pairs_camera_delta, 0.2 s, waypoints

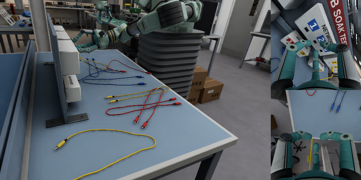R -231 -465 1207, -7 89 45, -100 -5 -7, 25, tips 0 -21 133, 18 10 132, -18 11 132. L -272 -208 796, -91 32 -26, -14 -83 -55, 27, tips 0 22 145, 21 -11 147, -17 -11 147. Base. Camera 384, 8 -89 -46

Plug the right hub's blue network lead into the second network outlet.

R: position x=+0 y=+0 z=+0 grip=-1 thumb thumb_x=+0 thumb_y=+0 thumb_z=+0 index index_x=+0 index_y=+0 index_z=+0 middle middle_x=-1 middle_y=+1 middle_z=+0 | L: position x=+40 y=-22 z=+7 rotation rx=-0.7 ry=+0.2 rz=+1.6 grip=+3 thumb thumb_x=+0 thumb_y=+1 thumb_z=+1 index index_x=+0 index_y=-1 index_z=+0 middle middle_x=-3 middle_y=-2 middle_z=+0 | base forward=+0 left=+0 turn_left=+0.0
